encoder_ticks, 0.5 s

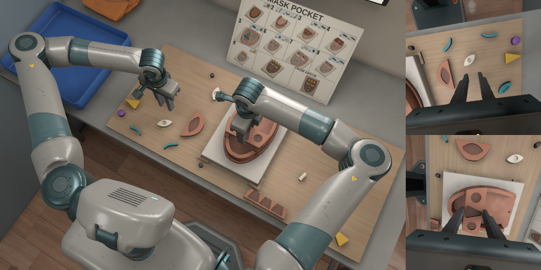R joints 84 18 -88 108 -96 92 0, 524 -2 109, 0 0 -100, 100 0 0, 56. L joints 93 58 -104 124 85 -80 66, 494 299 87, 0 0 -100, 0 100 0, 28. Torso joints 688. Base. Camera 66 -211 1264, 30 26 -92, 51 -86 -8
3001,2251,1052,3274,960,3097,2047,56,3112,2708,863,3454,3017,1143,2794,28,688,0,0,2048

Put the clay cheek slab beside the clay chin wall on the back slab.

2988,2252,1043,3271,944,3087,2044,46,3112,2708,863,3454,3017,1143,2794,28,688,0,0,2048
